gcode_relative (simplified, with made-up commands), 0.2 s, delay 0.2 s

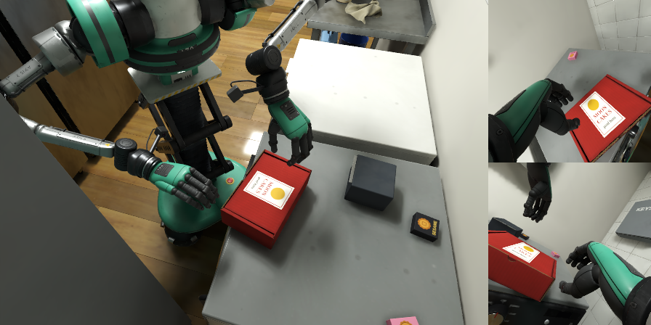R 502 -169 122, 60 38 -70, 64 29 71, 41, tips 15 19 124, 21 75 126, 4 75 125, -12 75 122, -27 77 109. L 539 29 183, 3 -7 -100, -98 -18 -2, 39, tips 15 -20 125, 21 -74 125, 4 -73 125, -13 -74 122, -28 -76 109. Base. Camera 846 -299 720, -50 35 -79, 57 82 0

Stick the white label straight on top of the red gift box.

T1 G91 G1 X0.0 Y0.0 Z0.0 A0.0 B0.0 C0.0 S40.7
T2 G91 G1 X0.0 Y0.0 Z0.0 A0.0 B0.0 C0.0 S40.5
